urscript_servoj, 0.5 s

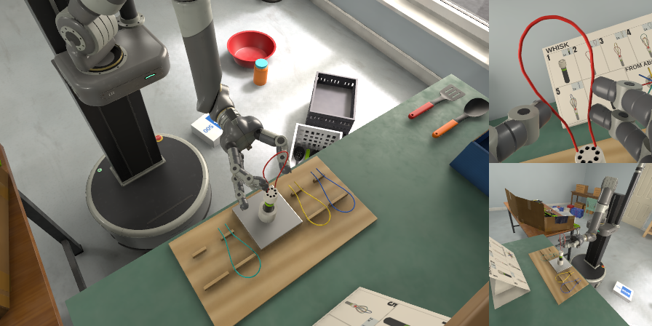R joints -31 38 -6 133 62 -95 136, 671 132 218, 99 -11 -1, -10 -93 -34, 38, tips 0 -32 175, 30 30 178, 0 30 178, -30 94 176. Torso joints 734. Base. Camera 930 -173 841, -43 36 -83, 62 78 2
servoj([-0.5410, 0.6607, -0.0966, 2.3158, 1.0824, -1.6621, 2.3804])
rq_move(191)
set_thumb([0.000, -0.032, 0.175])
set_index([0.030, 0.030, 0.178])
set_middle([0.000, 0.030, 0.178])
set_ring([-0.030, 0.094, 0.176])
set_torso([0.734])
set_base([0.000, 0.000, 0.0000])

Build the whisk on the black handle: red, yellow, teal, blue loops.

servoj([-0.5465, 0.6798, -0.0914, 2.2995, 1.1091, -1.6572, 2.3707])
rq_move(216)
set_thumb([0.000, -0.025, 0.174])
set_index([0.030, 0.024, 0.177])
set_middle([0.000, 0.024, 0.177])
